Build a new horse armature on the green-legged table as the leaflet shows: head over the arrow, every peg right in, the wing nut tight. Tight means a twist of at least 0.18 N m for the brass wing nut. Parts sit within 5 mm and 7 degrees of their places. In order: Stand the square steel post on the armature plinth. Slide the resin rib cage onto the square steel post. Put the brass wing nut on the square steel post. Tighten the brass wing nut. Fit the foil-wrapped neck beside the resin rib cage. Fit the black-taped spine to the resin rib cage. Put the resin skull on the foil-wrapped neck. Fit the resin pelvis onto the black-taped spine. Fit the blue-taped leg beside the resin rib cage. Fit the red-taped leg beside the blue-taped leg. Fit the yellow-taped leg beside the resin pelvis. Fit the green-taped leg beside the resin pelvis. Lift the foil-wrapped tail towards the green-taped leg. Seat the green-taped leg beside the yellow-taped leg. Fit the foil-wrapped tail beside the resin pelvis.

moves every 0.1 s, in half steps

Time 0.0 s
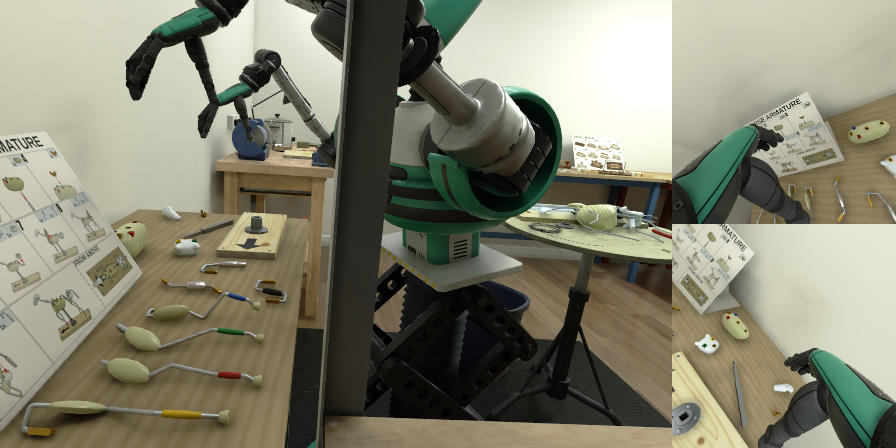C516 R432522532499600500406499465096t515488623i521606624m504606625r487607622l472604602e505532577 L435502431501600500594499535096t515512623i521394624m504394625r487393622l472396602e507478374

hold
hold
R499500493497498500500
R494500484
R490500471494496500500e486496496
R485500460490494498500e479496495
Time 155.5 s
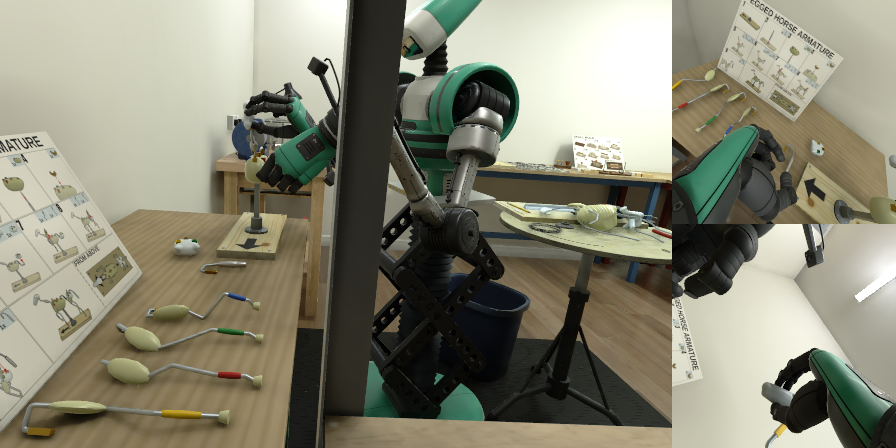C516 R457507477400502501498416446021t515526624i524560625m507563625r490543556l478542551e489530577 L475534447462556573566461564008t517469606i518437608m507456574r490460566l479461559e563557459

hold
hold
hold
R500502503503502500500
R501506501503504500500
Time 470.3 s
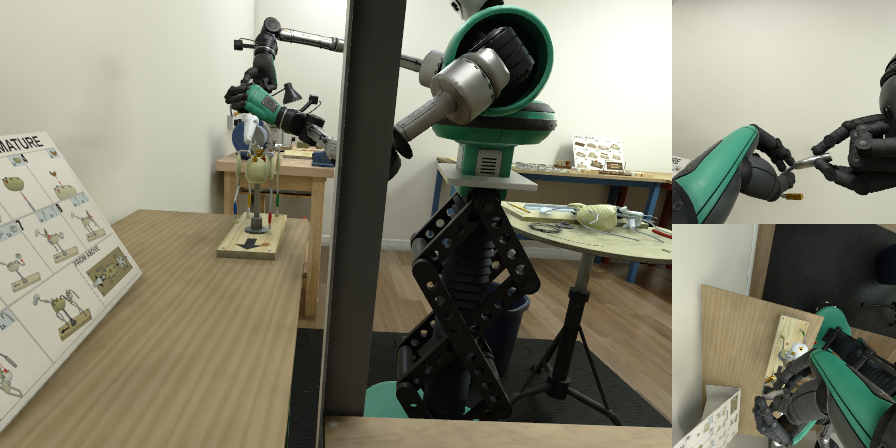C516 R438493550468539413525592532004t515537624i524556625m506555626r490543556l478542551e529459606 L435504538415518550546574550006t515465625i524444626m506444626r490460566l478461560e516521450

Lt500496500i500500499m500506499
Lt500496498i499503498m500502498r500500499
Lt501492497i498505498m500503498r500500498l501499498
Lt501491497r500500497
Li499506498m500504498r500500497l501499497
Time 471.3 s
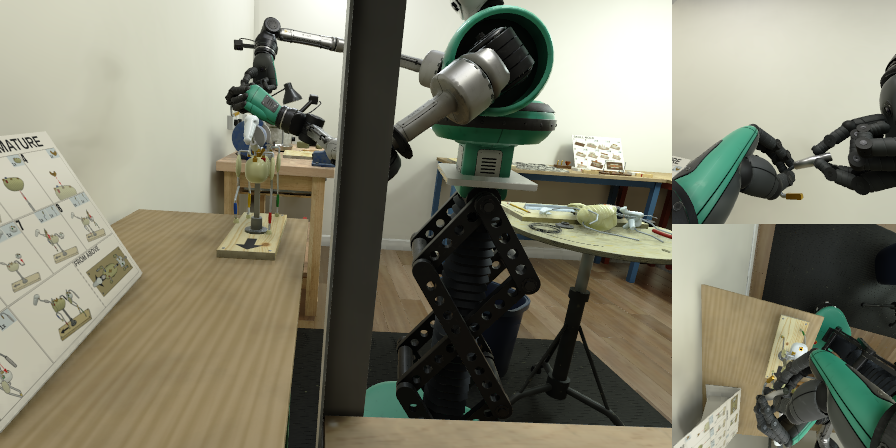C516 R438493550468538413525592532004t515536624i524556625m506555625r490543556l478542551e529459606 L435504538415518550546574550002t515463624i523447625m507447625r491460560l479460555e516521450

hold
Lm499504498r500499497l500499498
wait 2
Lt500496499i500502499m500502499
Lt501500500i501500500m501500500r500501501l500501501
Lt500501500i500499500m500499500
Lt500502500i499498500m500498500
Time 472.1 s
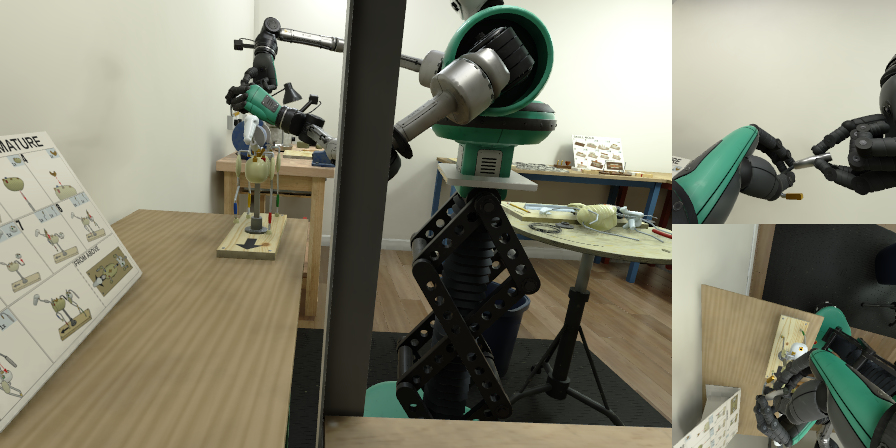C516 R438493550468538413525592532004t515536624i524556625m506555625r490543556l478542551e529459606 L435504538415518550546574550003t515464624i524446625m507446625r491460558l479460553e516521450

Lt500502500i500497500m500498500
Lt500503500i500497500m500497500
Lt500502500i500496500
Lt500500499
Lt500499500m500499500
Li500498500m500497500r500500503l500500502
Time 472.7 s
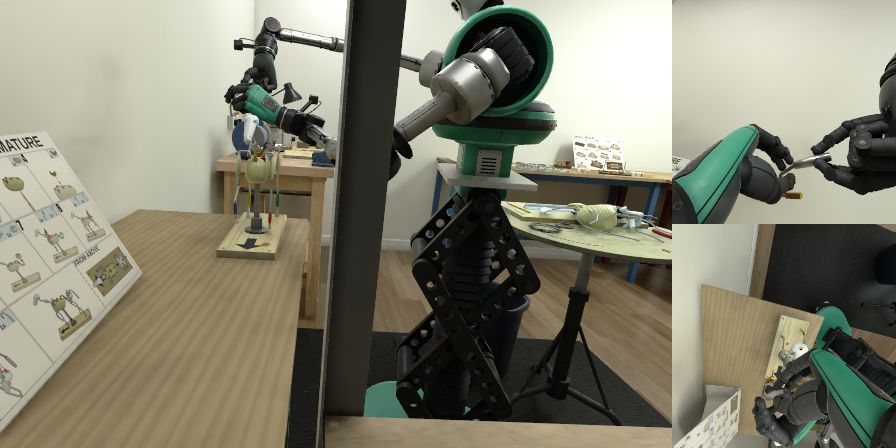C516 R438493550468538413525592532004t515536624i524556625m506555626r490543556l478542551e529459606 L435504538415518550546574550010t515466624i523441625m507442625r491460558l478460553e516521450

Lt500501501l500501504
Rt501516494i497490496m500494497 Lr500501503
Lr500500502l501500504
L499504501r500500502l501500502
hold
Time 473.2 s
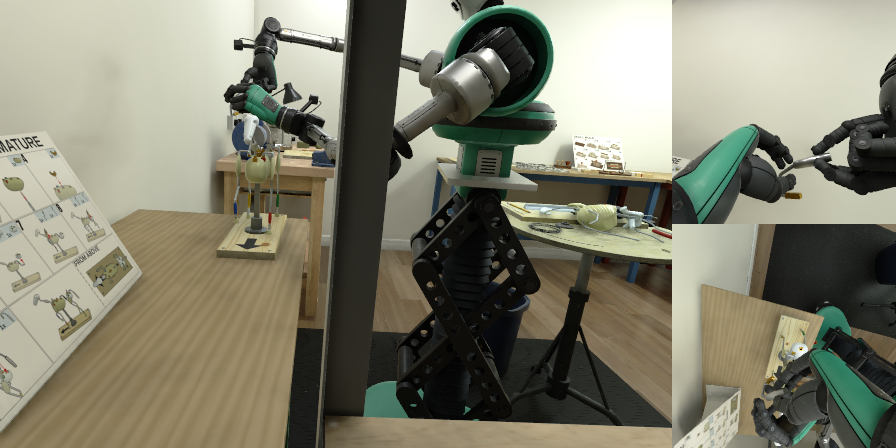C516 R438493550468538413525592532004t515536624i524556625m506555625r490543556l478542551e529459606 L435504538415518550546574550013t515467625i523439625m507439625r491461562l479461558e517521449

Lr499500502l500500501
L498502504
Lt500494500i500504500m500505500r499499503
Lr500499502
Lt500494500i500505500m500505500
Lt500494500i500505500m500505500
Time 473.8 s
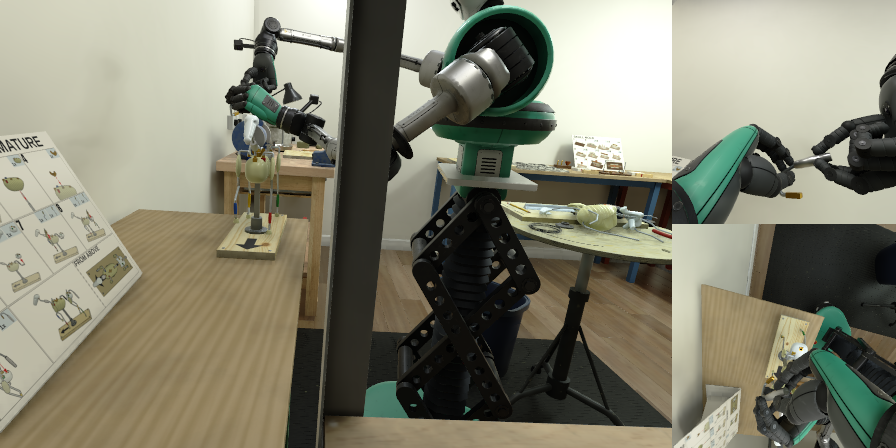C516 R438493550468538413525592532004t515536624i524556625m506555625r490543556l478542551e529459606 L436504538415518550546574550004t515462625i523443625m507444626r490460566l479461559e517521449

Lt500499500i500505500m500501500
Li500506500
Lt500492498i500502499m499503499
Lt501486496i499504498m499505498r500500498l500500498
Lt501485495r500500497l501500497
